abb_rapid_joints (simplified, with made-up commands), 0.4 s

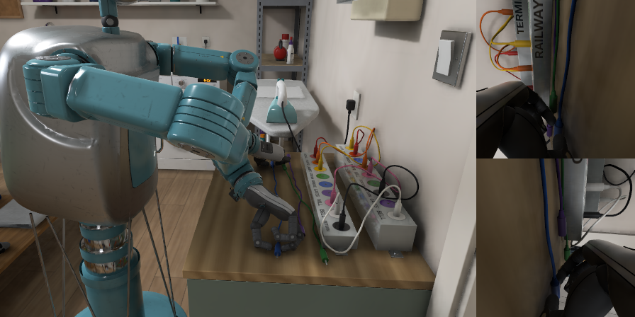R joints 98 26 -125 113 -144 107 -92, 481 -257 2, -1 -73 -68, 99 -8 7, 8, tips 16 30 106, 18 63 108, 6 43 74. L joints 96 15 -123 110 39 -111 90, 479 191 5, 5 73 -68, -100 -2 -10, 7, tips 17 -31 106, 18 -64 107, 6 -43 74. Torso joints 245. Base. Camera 445 -842 436, -7 93 -37, 100 7 0
T_ROB_R: MoveAbsJ [97.7,25.7,-125.2,113.1,-143.8,107.4,-92.0], v10, fine, tool0;
T_ROB_R: g_MoveTo 7.7;
T_ROB_R: Set_thumb [16.0,30.2,106.2];
T_ROB_R: Set_index [18.1,62.6,108.1];
T_ROB_R: Set_middle [6.5,43.2,74.4];
T_ROB_L: MoveAbsJ [96.2,15.1,-122.7,109.6,38.7,-111.2,90.0], v10, fine, tool0;
T_ROB_L: g_MoveTo 7.0;
T_ROB_L: Set_thumb [17.3,-31.4,106.3];
T_ROB_L: Set_index [17.7,-63.6,107.3];
T_ROB_L: Set_middle [6.0,-43.3,74.0];
Set_torso [244.6];
Set_base [0.0,0.0,0.0];

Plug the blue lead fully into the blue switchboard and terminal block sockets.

T_ROB_R: MoveAbsJ [97.7,25.8,-125.3,113.0,-144.0,107.3,-92.0], v10, fine, tool0;
T_ROB_R: g_MoveTo 0.0;
T_ROB_R: Set_thumb [17.1,34.5,106.3];
T_ROB_R: Set_index [18.3,55.1,108.1];
T_ROB_R: Set_middle [6.5,43.6,73.8];
T_ROB_L: MoveAbsJ [95.9,15.1,-122.7,109.1,39.5,-110.5,89.0], v20, fine, tool0;
T_ROB_L: g_MoveTo 0.3;
T_ROB_L: Set_thumb [17.3,-34.5,106.2];
T_ROB_L: Set_index [19.1,-56.6,107.3];
T_ROB_L: Set_middle [5.8,-43.6,73.6];
